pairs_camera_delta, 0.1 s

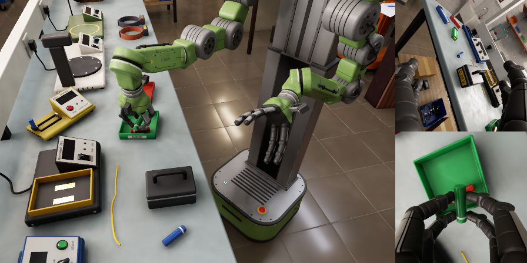R -193 -33 935, -6 56 83, 95 29 -13, 13, tips 18 -15 146, 18 14 146, -18 15 146, -18 -14 146. L 164 26 768, -59 71 -39, -61 -71 -36, 126, tips 18 74 147, 18 -74 147, -18 -74 147, -18 74 147. Camera 664, 1 -75 -67

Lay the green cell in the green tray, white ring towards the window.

R: position x=-3 y=-8 z=+8 rotation rx=+0.4 ry=+5.5 rz=+8.2 grip=-13 thumb thumb_x=+0 thumb_y=+10 thumb_z=-3 index index_x=+0 index_y=-16 index_z=-6 middle middle_x=+0 middle_y=-16 middle_z=-6 ring ring_x=+0 ring_y=+16 ring_z=-7 | L: position x=+0 y=+0 z=+0
